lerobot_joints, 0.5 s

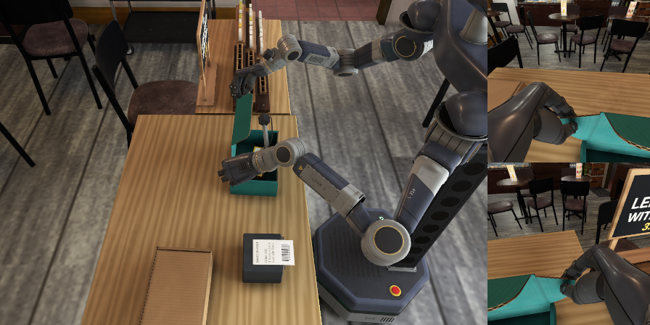R joints 42 49 -59 94 33 -67 66, 618 -156 987, 25 53 -81, 91 -42 0, 3, tips 15 39 125, 21 53 126, 4 61 125, -13 51 121, -28 53 109. L joints 50 69 -83 94 43 -55 86, 618 153 987, 25 -53 -81, -91 -42 0, 1, tips 15 -38 124, 21 -51 125, 4 -57 126, -13 -57 122, -28 -51 109. Torso joints 586. Base. Camera 530 861 1843, 5 -65 -76, -100 -7 0
{"right_j1.pos": 42.2, "right_j2.pos": 49.4, "right_j3.pos": -58.7, "right_j4.pos": 93.8, "right_j5.pos": 32.8, "right_j6.pos": -67.5, "right_j7.pos": 66.1, "right_grip.pos": 3, "right_thumb_x.pos": 14.9, "right_thumb_y.pos": 39.5, "right_thumb_z.pos": 124.8, "right_index_x.pos": 20.9, "right_index_y.pos": 53.5, "right_index_z.pos": 126.4, "right_middle_x.pos": 3.9, "right_middle_y.pos": 61.1, "right_middle_z.pos": 125.0, "right_ring_x.pos": -12.7, "right_ring_y.pos": 51.2, "right_ring_z.pos": 121.4, "right_little_x.pos": -28.1, "right_little_y.pos": 53.0, "right_little_z.pos": 109.2, "left_j1.pos": 49.5, "left_j2.pos": 69.4, "left_j3.pos": -82.7, "left_j4.pos": 93.8, "left_j5.pos": 43.1, "left_j6.pos": -55.1, "left_j7.pos": 85.6, "left_grip.pos": 1, "left_thumb_x.pos": 15.0, "left_thumb_y.pos": -38.4, "left_thumb_z.pos": 124.0, "left_index_x.pos": 21.1, "left_index_y.pos": -51.2, "left_index_z.pos": 124.9, "left_middle_x.pos": 4.0, "left_middle_y.pos": -56.8, "left_middle_z.pos": 125.8, "left_ring_x.pos": -12.8, "left_ring_y.pos": -57.3, "left_ring_z.pos": 121.5, "left_little_x.pos": -27.9, "left_little_y.pos": -51.1, "left_little_z.pos": 109.1, "t1.pos": 585.8, "forward.pos": 0.0, "left.pos": 0.0, "turn_left.pos": 0.0}

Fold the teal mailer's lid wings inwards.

{"right_j1.pos": 42.2, "right_j2.pos": 49.3, "right_j3.pos": -58.7, "right_j4.pos": 93.8, "right_j5.pos": 32.8, "right_j6.pos": -67.5, "right_j7.pos": 66.1, "right_grip.pos": 0, "right_thumb_x.pos": 16.8, "right_thumb_y.pos": 54.8, "right_thumb_z.pos": 118.2, "right_index_x.pos": 19.5, "right_index_y.pos": 40.1, "right_index_z.pos": 120.9, "right_middle_x.pos": 3.9, "right_middle_y.pos": 56.8, "right_middle_z.pos": 123.1, "right_ring_x.pos": -12.7, "right_ring_y.pos": 49.2, "right_ring_z.pos": 121.4, "right_little_x.pos": -28.0, "right_little_y.pos": 51.7, "right_little_z.pos": 109.2, "left_j1.pos": 49.5, "left_j2.pos": 69.4, "left_j3.pos": -82.7, "left_j4.pos": 93.8, "left_j5.pos": 43.1, "left_j6.pos": -55.2, "left_j7.pos": 85.7, "left_grip.pos": 0, "left_thumb_x.pos": 17.0, "left_thumb_y.pos": -53.5, "left_thumb_z.pos": 117.9, "left_index_x.pos": 20.1, "left_index_y.pos": -44.3, "left_index_z.pos": 121.9, "left_middle_x.pos": 4.0, "left_middle_y.pos": -50.8, "left_middle_z.pos": 122.7, "left_ring_x.pos": -11.8, "left_ring_y.pos": -54.3, "left_ring_z.pos": 120.5, "left_little_x.pos": -27.8, "left_little_y.pos": -50.9, "left_little_z.pos": 109.0, "t1.pos": 585.8, "forward.pos": 0.0, "left.pos": 0.0, "turn_left.pos": 0.0}
